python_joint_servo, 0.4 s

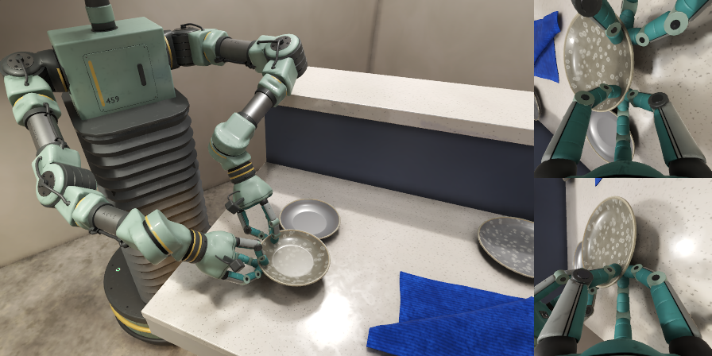R joints 64 3 -48 44 -117 74 -78, 680 76 61, 17 75 -63, -14 -62 -77, 0, tips 0 -11 146, 5 4 146, -5 3 146. L joints 96 25 -118 99 -148 76 -43, 625 140 60, 55 9 -83, -27 -92 -28, 0, tips 0 5 145, 10 -5 146, -6 -3 146. Torso joints 309. Camera 1131 -164 653, -70 42 -58, 53 85 -3
right.servo_j([1.120, 0.058, -0.835, 0.763, -2.036, 1.297, -1.365])
right.gripper.move(0.000)
right.move_thumb(0.000, -0.011, 0.146)
right.move_index(0.005, 0.004, 0.146)
right.move_middle(-0.005, 0.003, 0.146)
left.servo_j([1.682, 0.441, -2.052, 1.729, -2.575, 1.324, -0.756])
left.gripper.move(0.000)
left.move_thumb(0.000, 0.005, 0.145)
left.move_index(0.010, -0.005, 0.146)
left.move_middle(-0.006, -0.003, 0.146)
torso.move(0.309)

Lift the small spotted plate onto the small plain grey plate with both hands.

right.servo_j([1.109, 0.061, -0.830, 0.786, -2.031, 1.290, -1.364])
right.gripper.move(0.031)
right.move_thumb(0.000, 0.013, 0.130)
right.move_index(-0.023, -0.013, 0.120)
right.move_middle(0.025, -0.015, 0.118)
left.servo_j([1.686, 0.450, -2.056, 1.748, -2.583, 1.335, -0.742])
left.gripper.move(0.029)
left.move_thumb(0.000, -0.017, 0.130)
left.move_index(-0.019, 0.012, 0.122)
left.move_middle(0.024, 0.014, 0.119)
